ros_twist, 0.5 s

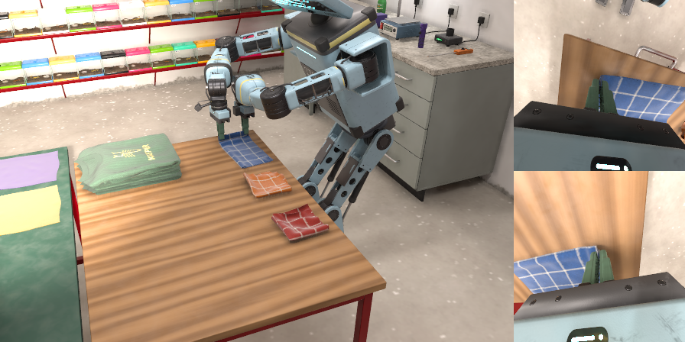R 503 -78 816, 1 7 -100, 7 -100 -7, 4. L 392 -85 816, 0 8 -100, -7 99 8, 4. Base. Camera 996 1660 1693, -30 -81 -50, -93 36 -2

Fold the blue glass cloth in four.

right_twist: {linear: {x: -0.004, y: 0.046, z: 0.074}, angular: {x: 0.00, y: 0.00, z: 0.00}}
right_gripper: {position: 0.000}
left_twist: {linear: {x: -0.002, y: 0.046, z: 0.074}, angular: {x: -0.01, y: 0.00, z: 0.00}}
left_gripper: {position: 0.006}
cmd_vel: {linear: {x: 0.000, y: 0.000}, angular: {z: 0.000}}
